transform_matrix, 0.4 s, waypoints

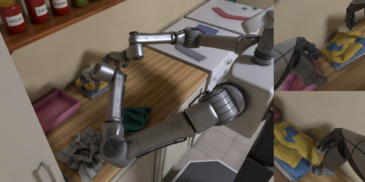R 776 118 103, 32 6 -94, 92 20 33, 50, tips 13 17 134, 25 84 136, 6 84 136, -11 85 132. L 701 315 143, 21 -2 -98, -97 9 -21, 59, tips 12 -13 134, 25 -89 135, 6 -89 135, -11 -90 131. Base. Camera -80 836 915, 50 -55 -67, -75 -67 0
right matrix: -0.206 0.924 0.322 0.776 0.978 0.197 0.060 0.118 -0.008 0.327 -0.945 0.103; gripper: 0.050; thumb: 0.013 0.017 0.134; index: 0.025 0.084 0.136; middle: 0.006 0.084 0.136; ring: -0.011 0.085 0.132
left matrix: -0.095 -0.974 0.207 0.701 -0.995 0.093 -0.021 0.315 0.002 -0.208 -0.978 0.143; gripper: 0.059; thumb: 0.012 -0.013 0.134; index: 0.025 -0.089 0.135; middle: 0.006 -0.089 0.135; ring: -0.011 -0.090 0.131
base: 0.000 0.000 0.000

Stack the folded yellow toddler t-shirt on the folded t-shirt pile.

right matrix: -0.186 0.923 0.337 0.793 0.983 0.176 0.058 0.136 -0.006 0.341 -0.940 0.062; gripper: 0.049; thumb: 0.013 0.018 0.134; ring: -0.011 0.085 0.131
left matrix: -0.095 -0.974 0.206 0.701 -0.995 0.093 -0.022 0.315 0.002 -0.208 -0.978 0.142; gripper: 0.060; middle: 0.007 -0.089 0.135
base: 0.000 0.000 0.001
